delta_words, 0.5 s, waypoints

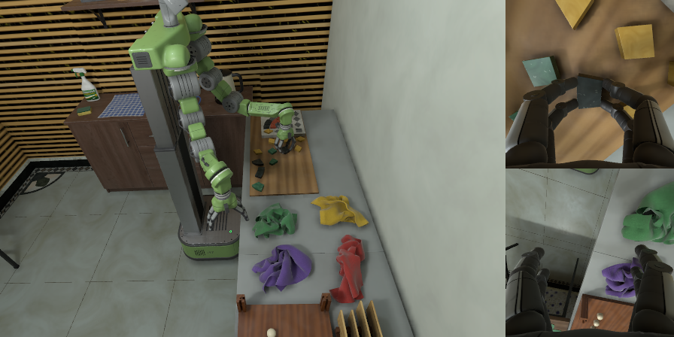R -158 950 740, 0 100 0, 96 0 28, 126, tips 18 -74 147, 18 74 147, -18 74 147, -18 -74 147. L 120 1099 1355, 0 100 0, 87 0 50, 33, tips 18 24 146, 18 -24 146, -18 -24 146, -18 24 146. Base. Camera 1129, -4 68 74, 100 6 0

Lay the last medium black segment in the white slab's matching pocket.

R right 0i500500500m500500500r500500500 L right 1 up 38 away 13 cw 3 close 15t500492497i500513496m500512496r500487496 B500500500
